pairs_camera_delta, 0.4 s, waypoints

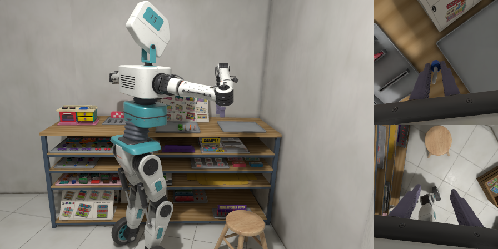R 195 -62 1524, -3 97 26, 17 26 -95, 70. L -273 -97 2177, -3 96 27, 92 13 -38, 22. Base. Camera 565, 2 -97 -26

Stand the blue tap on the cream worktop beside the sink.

R: position x=+0 y=+0 z=+0 rotation rx=+0.0 ry=+0.0 rz=-0.1 | L: position x=-145 y=-30 z=-8 rotation rx=-0.3 ry=-11.9 rz=-3.0 grip=-22 | base forward=+0 left=+0 turn_left=+0.0
